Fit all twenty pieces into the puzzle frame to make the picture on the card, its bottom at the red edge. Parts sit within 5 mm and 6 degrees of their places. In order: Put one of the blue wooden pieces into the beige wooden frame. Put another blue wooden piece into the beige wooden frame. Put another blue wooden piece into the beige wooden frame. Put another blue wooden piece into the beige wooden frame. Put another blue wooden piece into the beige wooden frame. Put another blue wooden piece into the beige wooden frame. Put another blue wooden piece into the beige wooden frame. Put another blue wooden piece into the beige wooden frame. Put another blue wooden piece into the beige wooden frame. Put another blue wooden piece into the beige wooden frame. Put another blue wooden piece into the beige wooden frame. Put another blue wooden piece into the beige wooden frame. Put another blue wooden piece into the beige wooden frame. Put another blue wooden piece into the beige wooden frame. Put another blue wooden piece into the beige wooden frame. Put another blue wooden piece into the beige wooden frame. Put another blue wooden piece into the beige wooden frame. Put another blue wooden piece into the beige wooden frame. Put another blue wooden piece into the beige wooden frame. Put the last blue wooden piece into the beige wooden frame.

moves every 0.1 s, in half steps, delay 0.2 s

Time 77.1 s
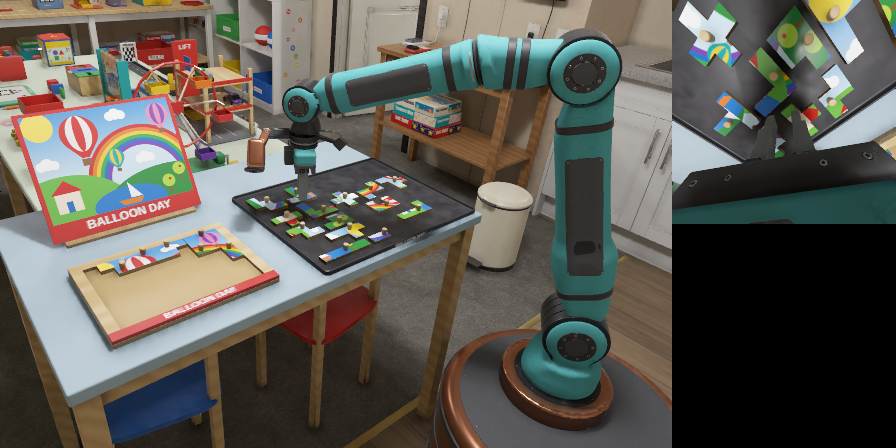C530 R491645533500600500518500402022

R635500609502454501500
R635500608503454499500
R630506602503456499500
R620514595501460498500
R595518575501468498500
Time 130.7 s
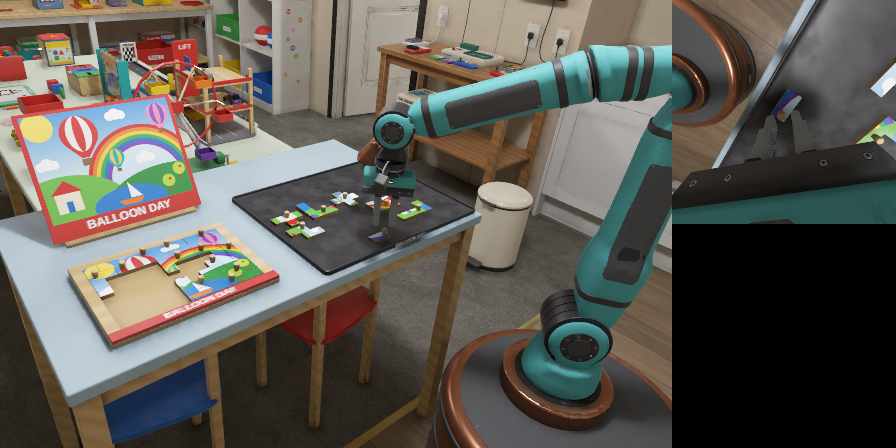C530 R537649510500600500400500509022

hold
hold
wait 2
R500514500
R500528500
R500536500
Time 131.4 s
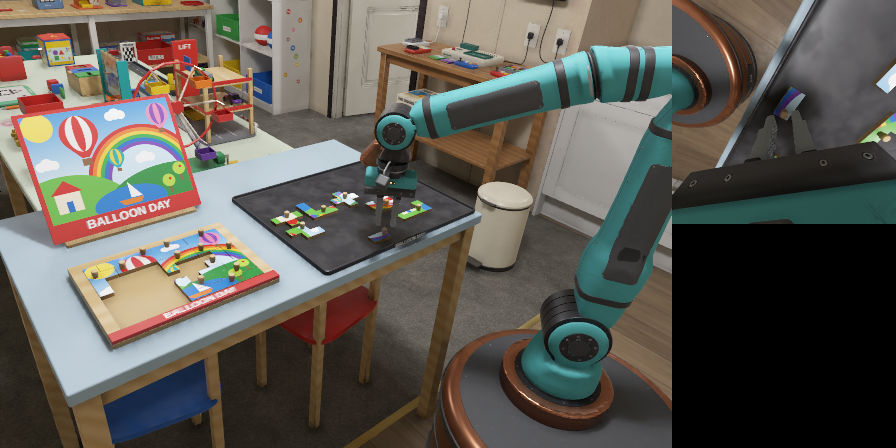C530 R537649510500600500400500510022

R502532500500500500496
R502520500
R504512500
hold
R502500498500500502482
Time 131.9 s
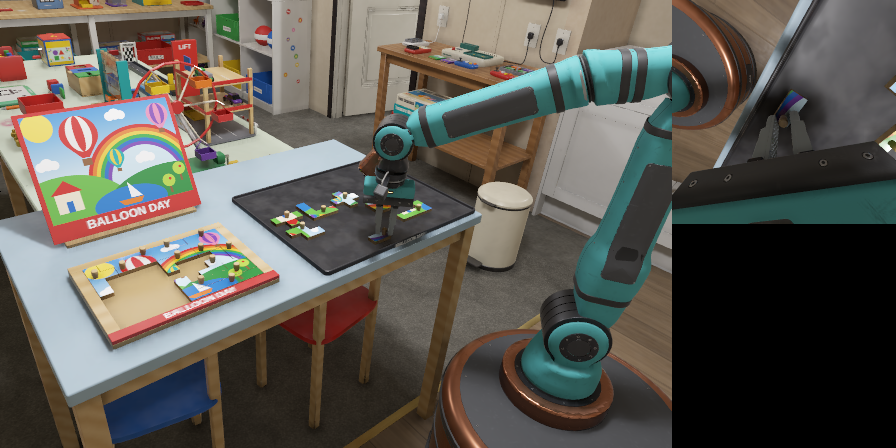C530 R537656510500600500400500509018

hold
hold
hold
R502496500
R502482500
R500466500
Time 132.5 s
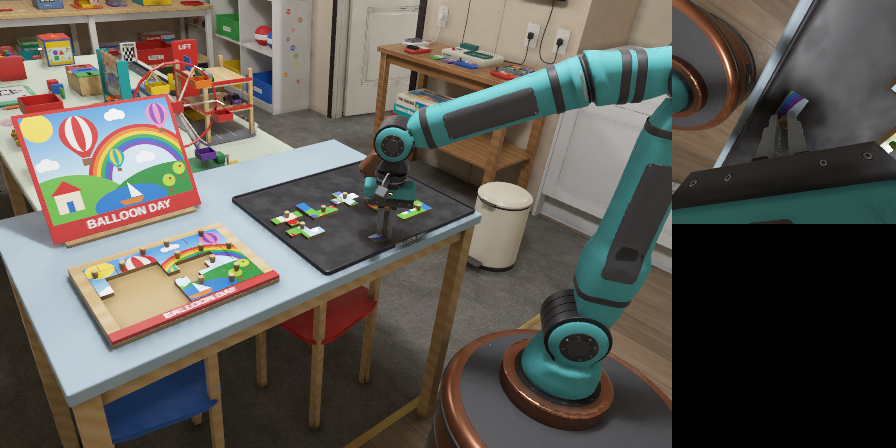C530 R537656510500600500400500509011

R494446497500492500500
R481434490500482500500
R456434480500460498500
R430442472500438500500
R410462465500418500500
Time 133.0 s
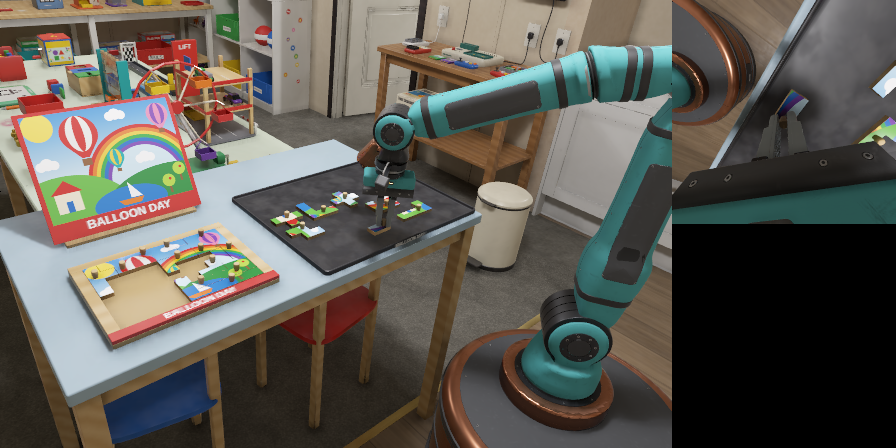C530 R535648509500600500400500504011

R397480460500406500500
R390492456500400500500
R388498456500398500500
R388498455499398502500
R390498455499398502500
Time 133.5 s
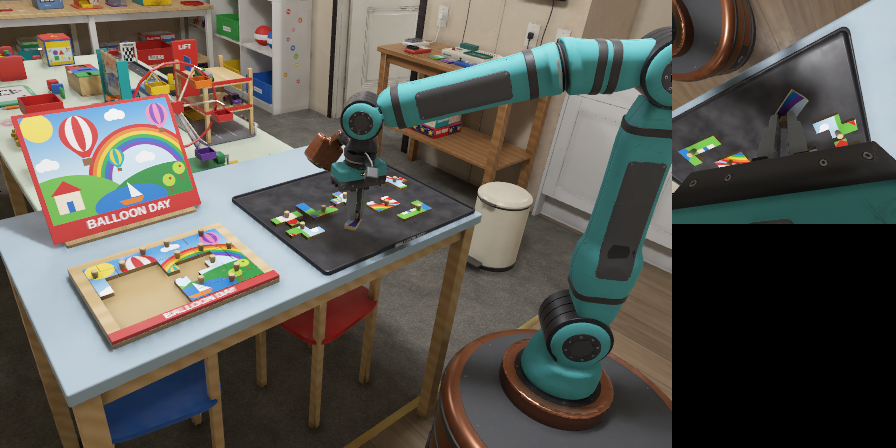C530 R517642503501600501414501449011

R388498456499400501500
R389500456498400501500
R388500458498400501500
R389500456498398501500
R388498457500398500500
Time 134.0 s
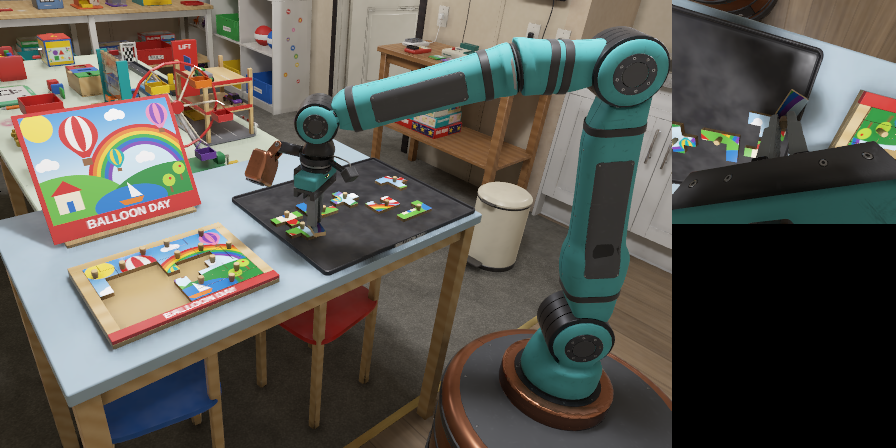C530 R494643494500600500467501406011

R389498456500398500500
R388498455500398500500
R389498457498398502500
R388498457498398501500
R388498456499398502500
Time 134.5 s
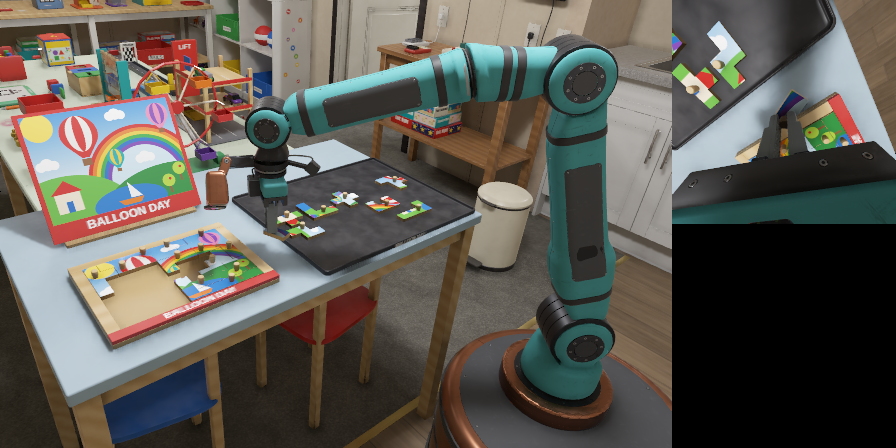C530 R472643486501600501535500406011

R389500455500398500500
R390500456500400500500
R394498458500402500500
R403500461500410500500
R424510470500430500500
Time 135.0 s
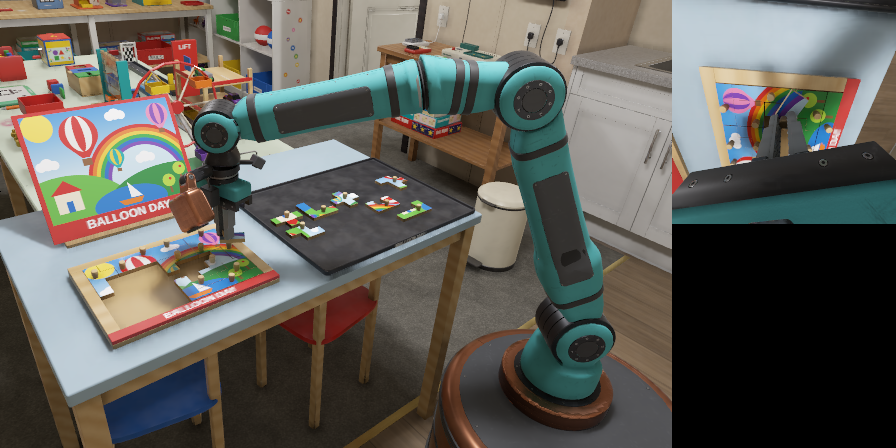C530 R450643477500600500587500451011

R449522479500450500500
R473534488
R489538494
R498534496500496502500
R502526498
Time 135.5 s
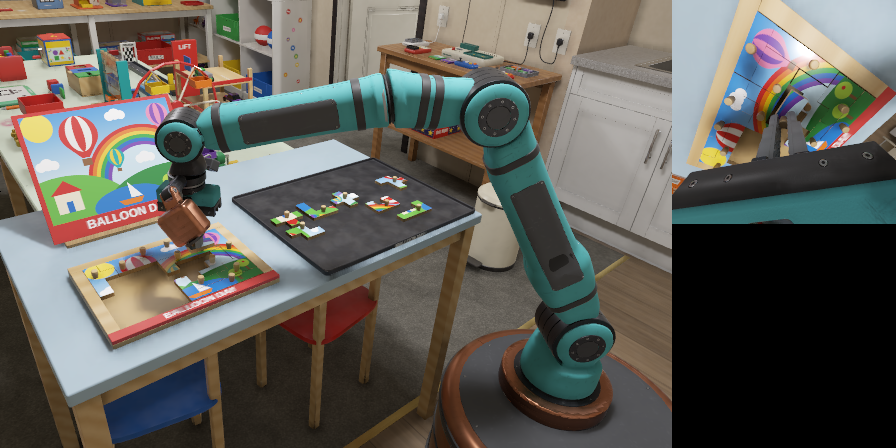C530 R437647472500600500599500490011

hold
hold
hold
hold
hold
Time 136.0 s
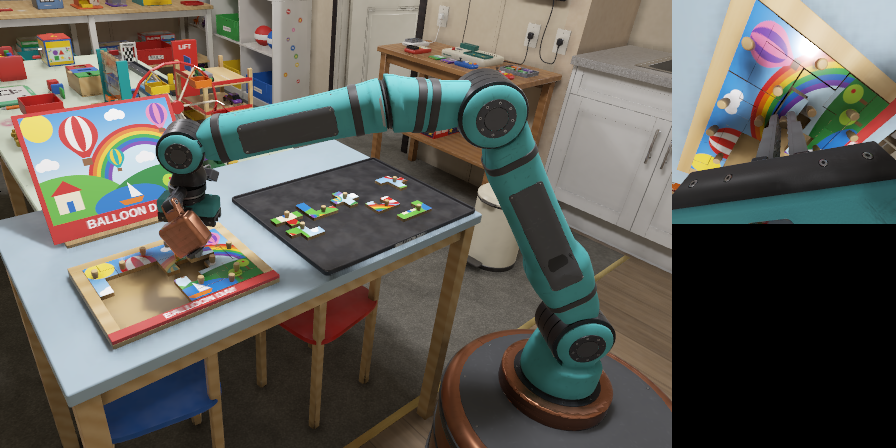C530 R436651472500600500600500491011

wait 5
R502498500500498500500
R502502498500496500500
R502506498
R502508498
R502508500
R504508502
R504508502500502500500
R504506502
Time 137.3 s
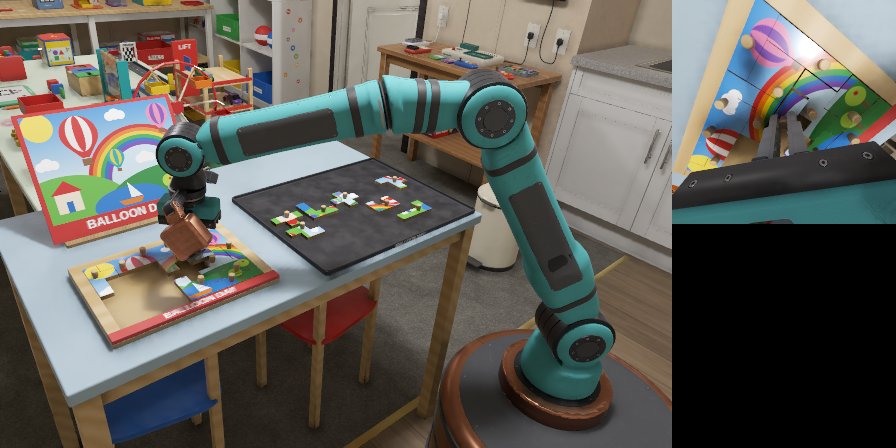C530 R436653472500600500600500492011

hold
R502500500
hold
hold
R502496500500500500510
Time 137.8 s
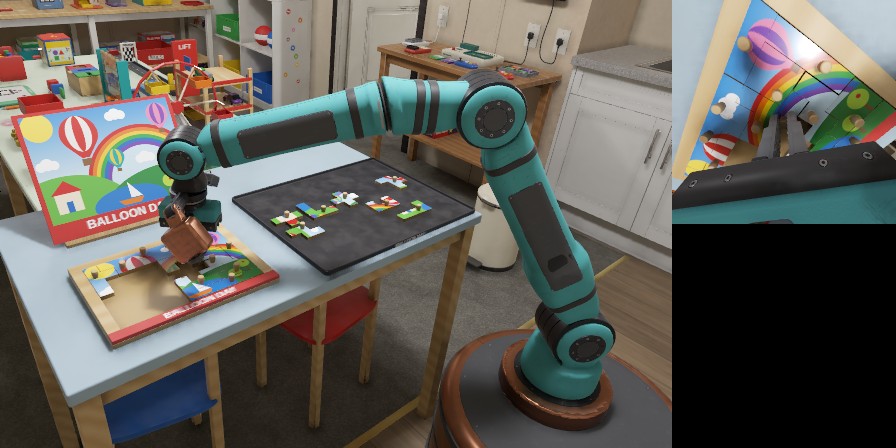C530 R437654473500600500600500491011

R502496500500500500507
hold
hold
R502486498
R502466498
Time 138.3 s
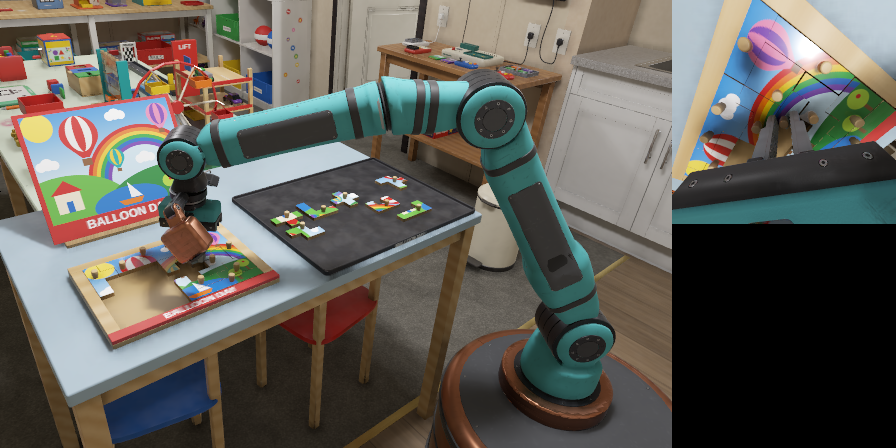C530 R437654473500600500600500491018

R508446503500504500500
R517436513500512500500
R537440535500530500504
R563454562500554500500
R589470588500576500500
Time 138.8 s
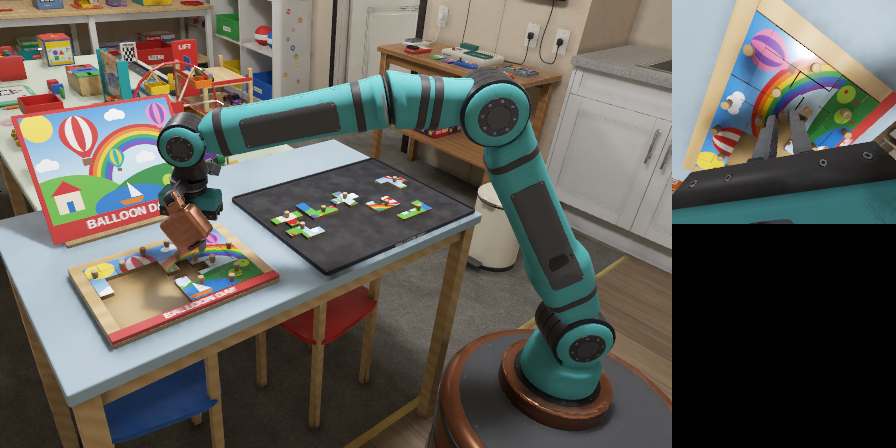C530 R438647474500600500599500488018

R609482609500592500500
R619494616500600500500
R621500622501604502500
R622506623500604500500
R622506622501604501500
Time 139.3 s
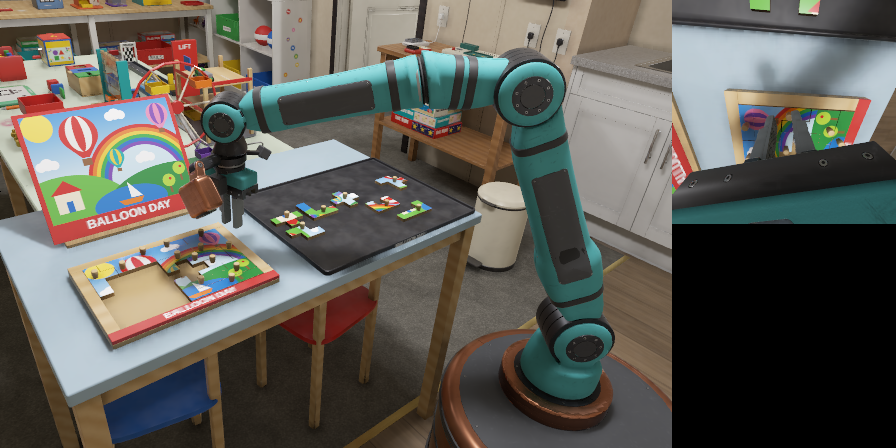C530 R456643492500600499579499439022

R623508621501604498500
R623508621503604499500
R623508622501604498500
R622506622502604501500
R622504624502604500500
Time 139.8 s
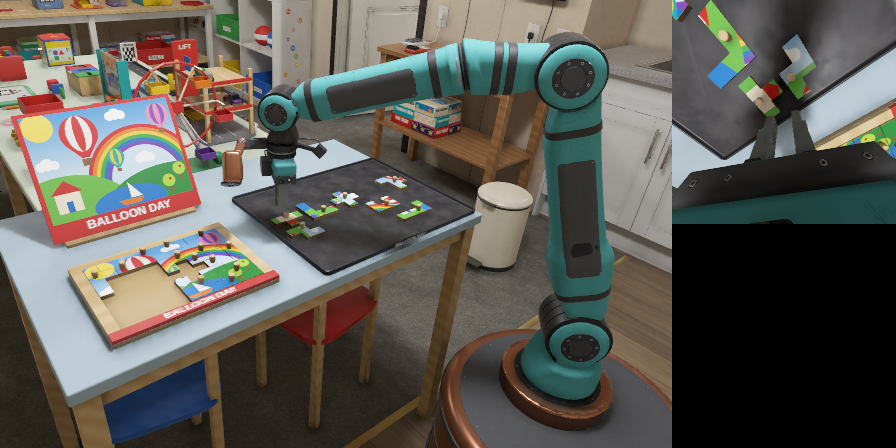C530 R479645516500600500519500402022

R623502623502604500500
R621504620502602500500
R616512614502598499500
R598518597502584499500
R572518572502562499500
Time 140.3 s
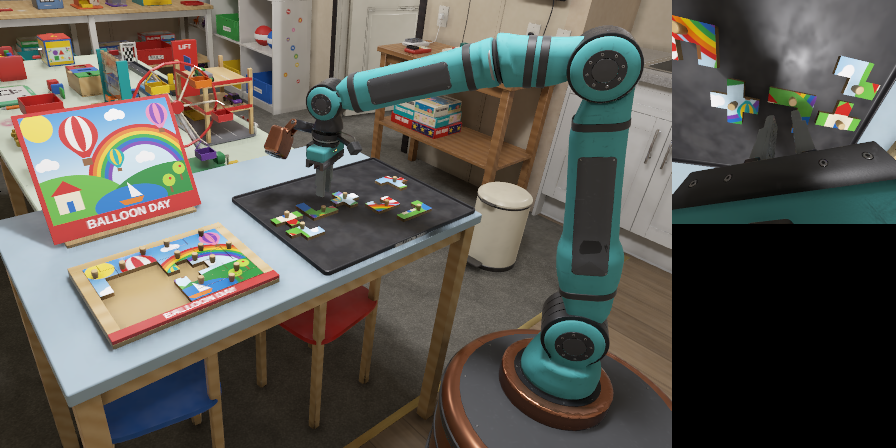C530 R503646541499600500450499413022

R545514546502538499500
R523506522501518499500
hold
hold
hold
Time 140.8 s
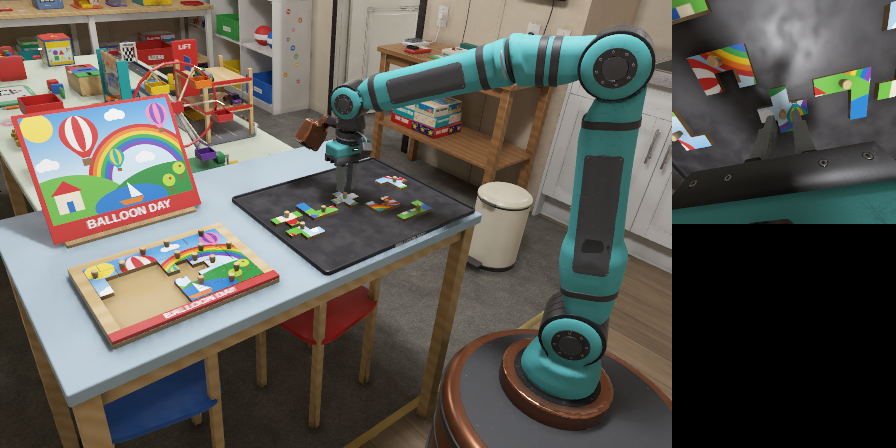C530 R515650553500600500423500436022

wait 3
R501514498
R500528500
R500536500
R500532500500500500496
R501520498
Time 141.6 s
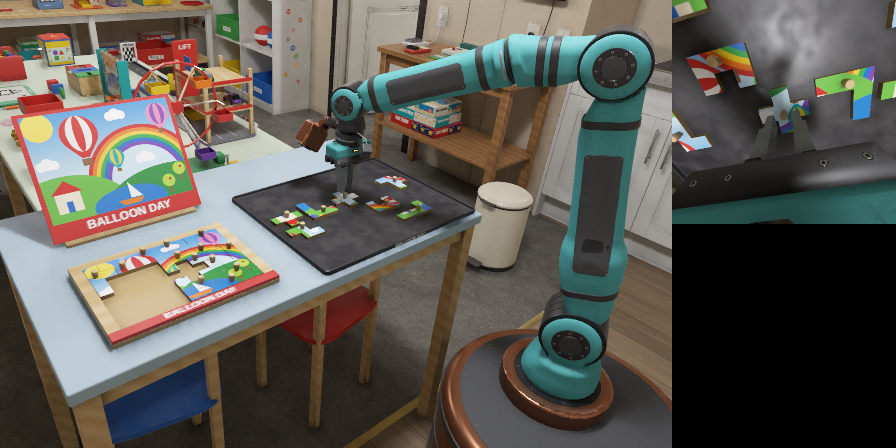C530 R515651553500600500423500436022

R501512498
hold
R503500500500500500482
hold
hold
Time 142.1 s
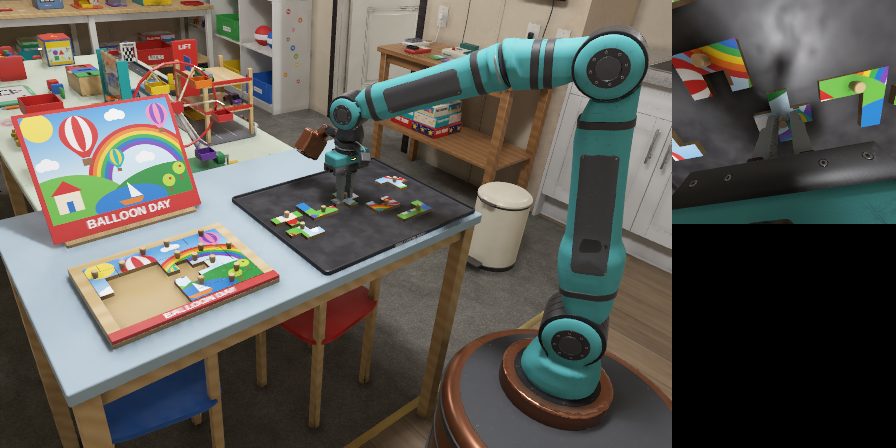C530 R514656553500600500423500436018

hold
R501494498
R501482498
R501466496
R493446486
R480434473
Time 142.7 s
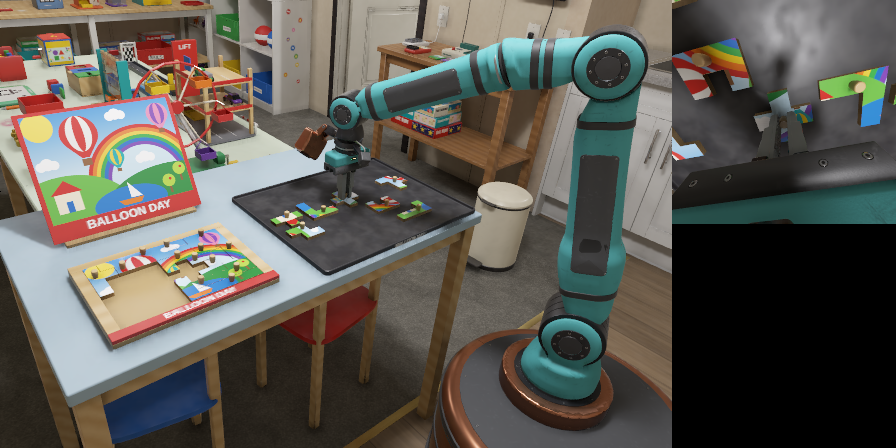C530 R514655553500600500423500436011

R453434443
R426440413
R402460386
R388478372
R384492365
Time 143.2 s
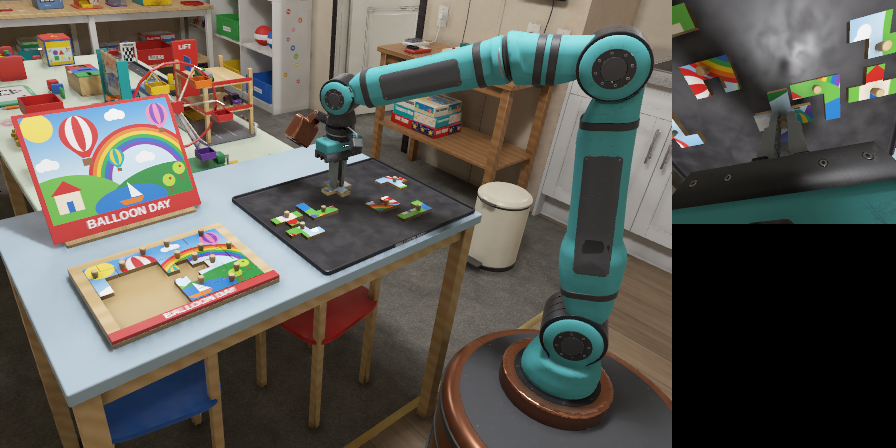C530 R507644544500600500423501436011

R382496361
R380500359
R380500359
R380500359499502502500
R380500359
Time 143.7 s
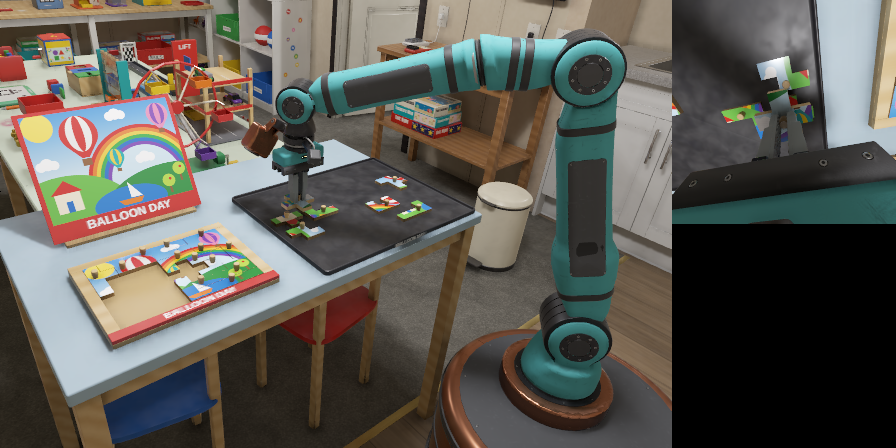C530 R483642518501600501423501436011

R380498360
R379500360
R379500360
R381500362
R384498367
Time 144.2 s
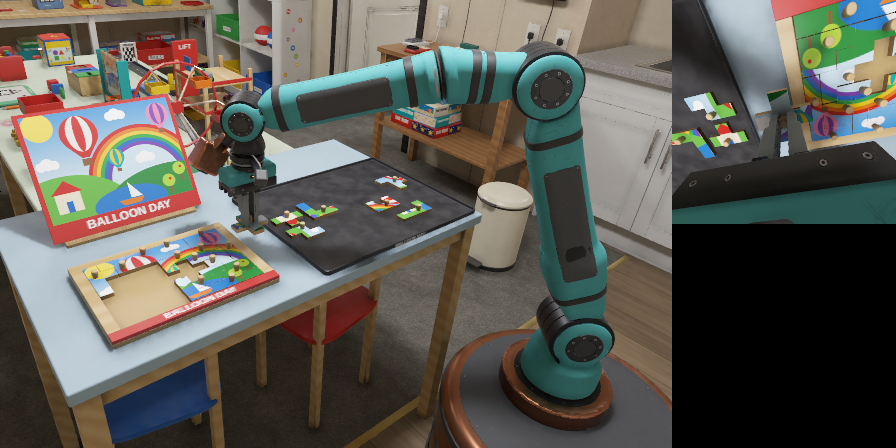C530 R460643491501600501422501437011

R395500379
R419510403
R445524432
R471534463
R488540483
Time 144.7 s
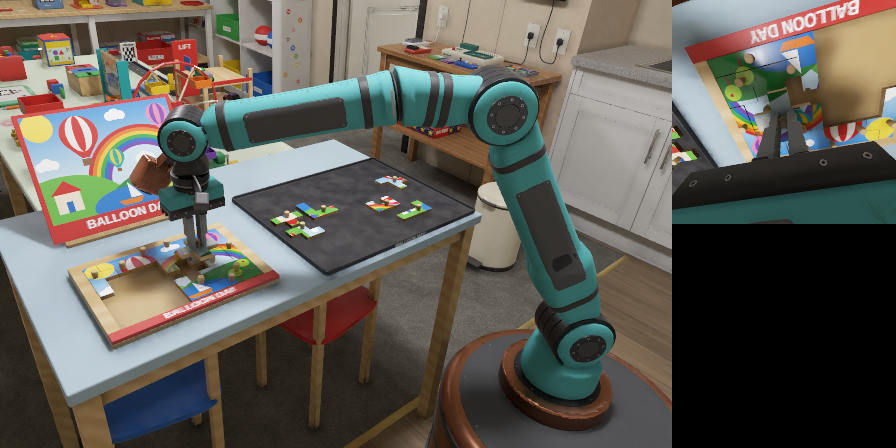C530 R438644467501600501422501437011

R497534495
R501524498
R501512498
hold
hold
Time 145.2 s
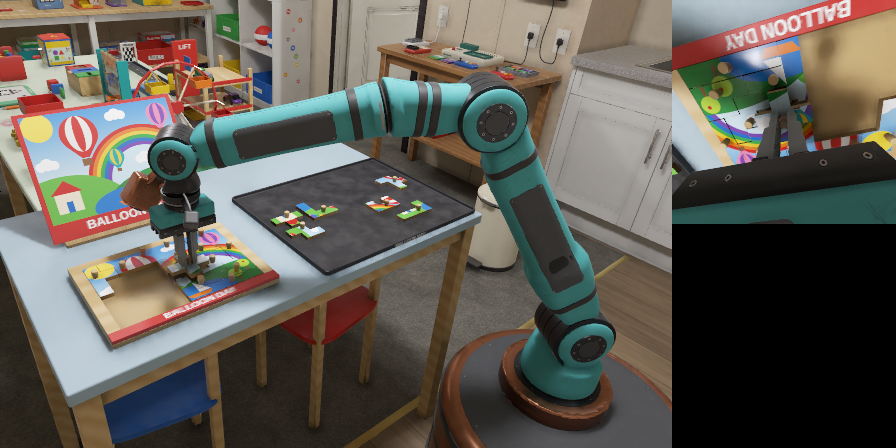C530 R436651463500600500422500437011

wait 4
R503500500
R503504500
R500506500499498502500
R500508500
R501508498
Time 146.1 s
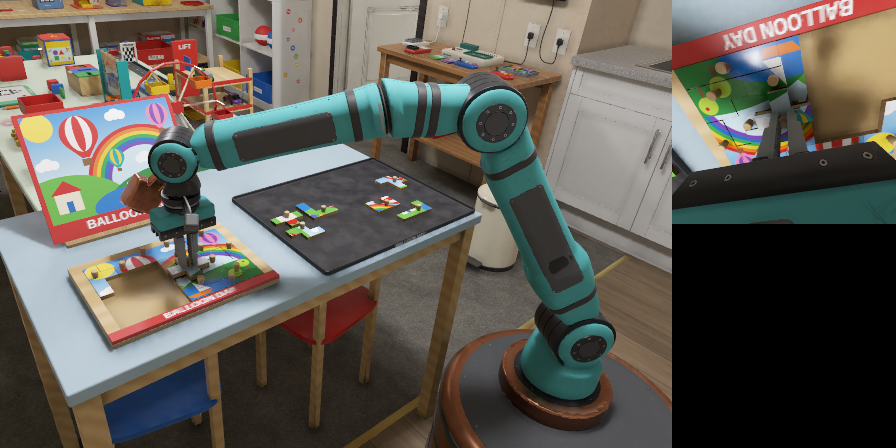C530 R436652464500600500422500437011

R503510500
R503508500
R503506500
hold
hold
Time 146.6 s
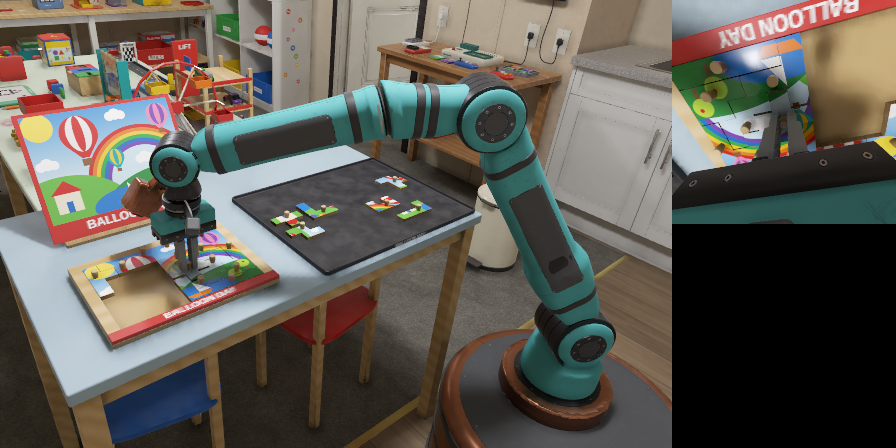C530 R435654464500600499423499436011

R501498498
R501498498
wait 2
R503498500500500500510
R503498500500500500507
hold
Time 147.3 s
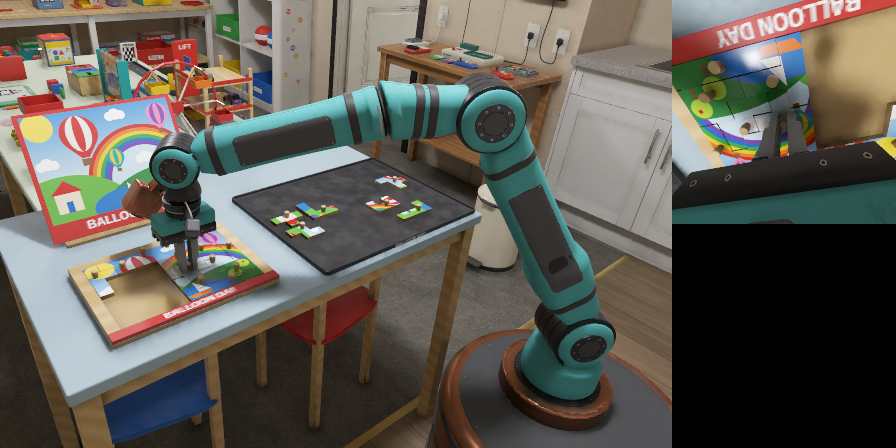C530 R435655464500600500423499436012

hold
R501486498
R501464498
R509446502
R520436511
R544440531500500500504
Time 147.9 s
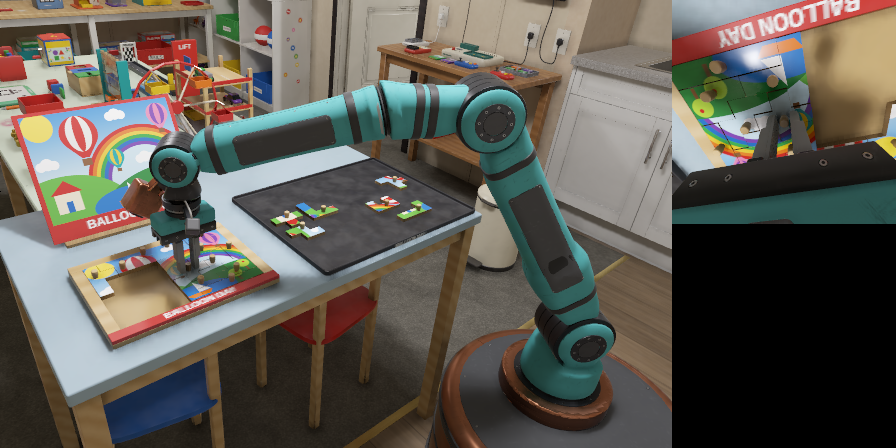C530 R435653464500600499423500436018

R577452558
R609468582
R632482598
R643492607
R646500609
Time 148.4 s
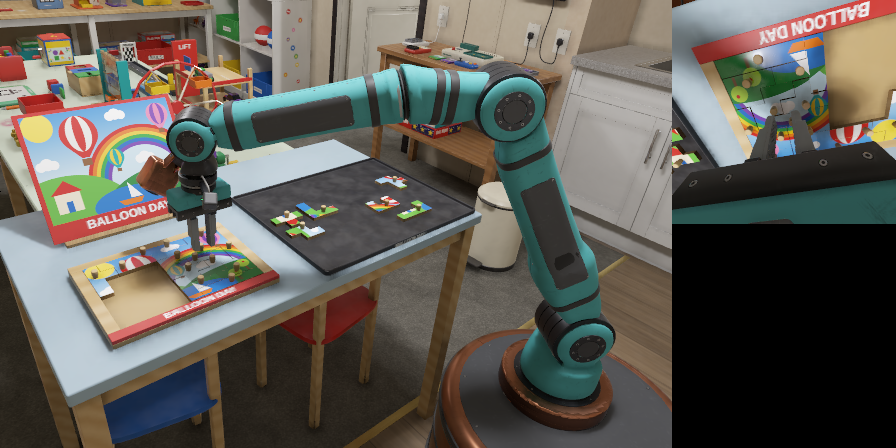C530 R445644471500600499423499436022

R646504612
R648504613
R648504613503500500500
R649504612
R647506610
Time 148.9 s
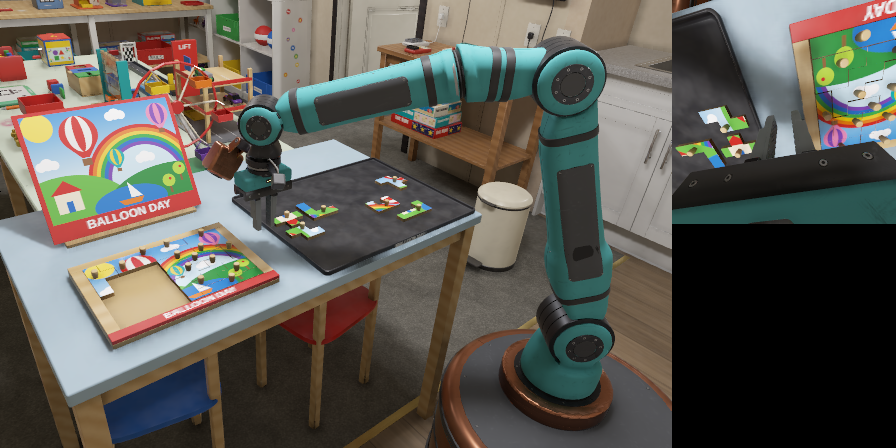C530 R473644493499600499423499436022

R647506611
R647506611
R647504611
R649502612
R648502612
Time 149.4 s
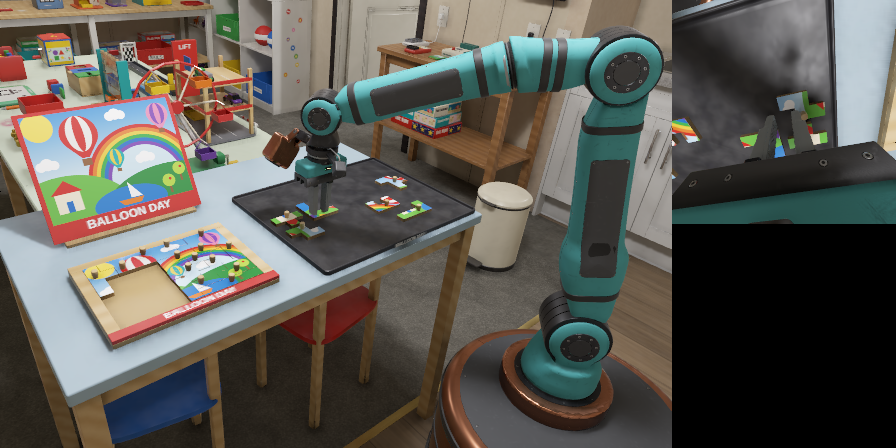C530 R501645515499600500423499436022

R644504611
R636512605
R616516588
R587518567
R557514541
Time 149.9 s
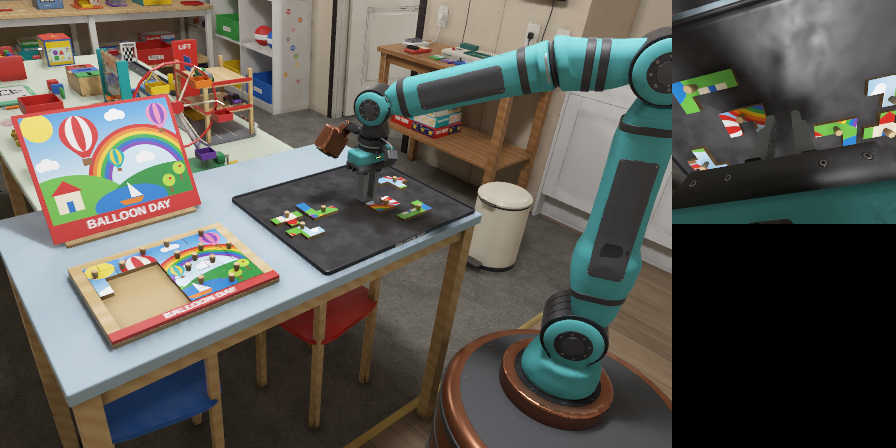C530 R530647537499600499423499436022

hold
R512502507501500498500
hold
hold
hold
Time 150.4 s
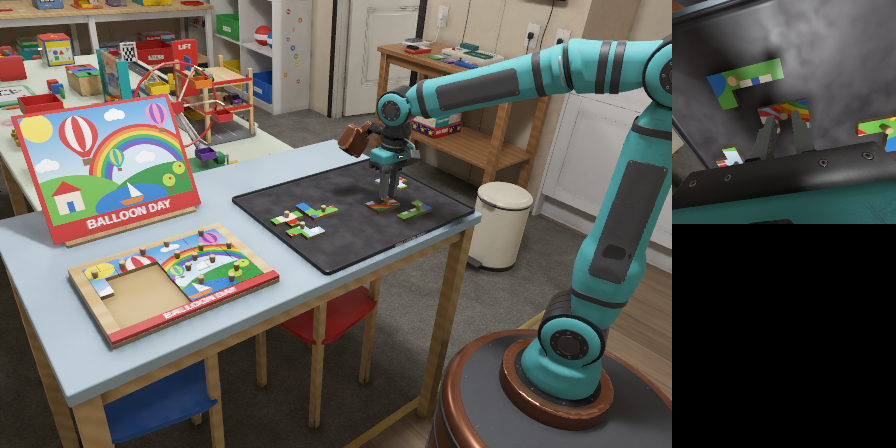C530 R541650546500600500423500436022

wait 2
R500512500
R500526500
R500534500
R503530500500500500496
R503520500
